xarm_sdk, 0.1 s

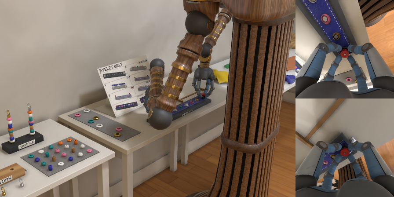R 338 -322 54, -1 0 -100, -100 1 1, 36, tips 0 -28 179, 28 0 179, 0 28 179, -28 0 179. L 388 119 54, 0 -1 -100, -98 -19 0, 35, tips 0 27 179, 28 1 179, 0 -28 179, -27 0 179. Base. Camera -725 1727 942, 55 -75 -38, -81 -59 1
right.set_servo_cartesian([337.5, -322.1, 54.4, 179.7, 0.0, -90.7])
right.set_gripper_position(156)
right.move_thumb(0.0, -27.8, 178.8)
right.move_index(27.5, 0.2, 178.7)
right.move_middle(0.3, 27.6, 179.0)
right.move_ring(-28.0, -0.2, 179.2)
left.set_servo_cartesian([387.6, 119.2, 53.6, -179.9, -0.5, -79.1])
left.set_gripper_position(154)
left.move_thumb(0.0, 27.3, 179.4)
left.move_index(27.6, 0.5, 178.8)
left.move_middle(0.0, -27.8, 179.2)
left.move_ring(-27.5, -0.3, 178.6)
base.move(0.0, 0.0, 0.0)

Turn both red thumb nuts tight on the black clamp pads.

right.set_servo_cartesian([337.9, -322.1, 54.6, 180.1, 0.3, -67.7])
right.set_gripper_position(119)
right.move_thumb(0.0, -22.8, 178.8)
right.move_index(22.5, 0.3, 178.7)
right.move_middle(0.3, 22.6, 179.0)
right.move_ring(-22.0, -0.2, 179.2)
left.set_servo_cartesian([387.0, 118.6, 53.2, -180.0, 0.0, -56.1])
left.set_gripper_position(110)
left.move_thumb(0.0, 21.3, 178.4)
left.move_index(22.6, -0.5, 178.8)
left.move_middle(0.0, -21.7, 178.2)
left.move_ring(-23.5, -0.3, 178.6)
